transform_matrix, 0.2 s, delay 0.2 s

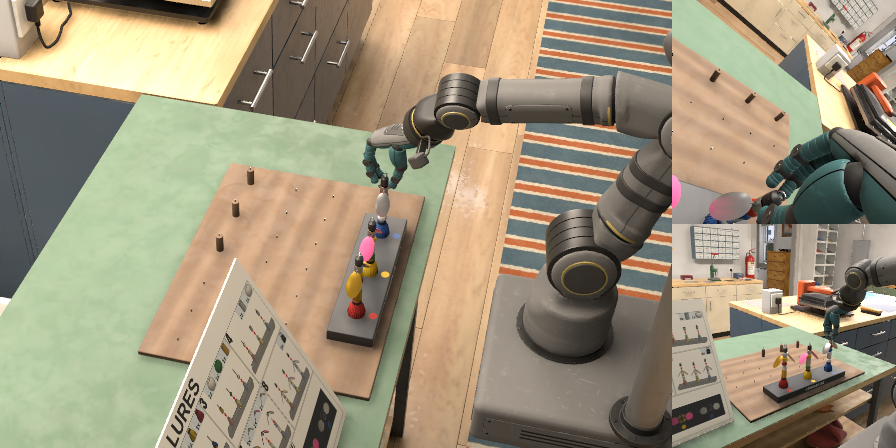R 367 -73 146, 0 0 -100, 90 -43 0, 15, tips 12 26 105, 20 53 106, 5 54 106. Base. Camera 171 1218 1232, 15 -72 -67, -97 -23 3
matrix: 0.428 0.904 -0.002 0.367 0.904 -0.428 -0.003 -0.073 -0.004 -0.001 -1.000 0.146; gripper: 0.015; thumb: 0.012 0.026 0.105; index: 0.020 0.053 0.106; middle: 0.005 0.054 0.106
base: 0.000 0.000 0.000

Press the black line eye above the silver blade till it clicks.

matrix: 0.428 0.904 -0.002 0.367 0.904 -0.428 -0.003 -0.073 -0.004 0.000 -1.000 0.152; gripper: 0.017; thumb: 0.013 0.025 0.104; index: 0.020 0.054 0.105; middle: 0.005 0.054 0.105
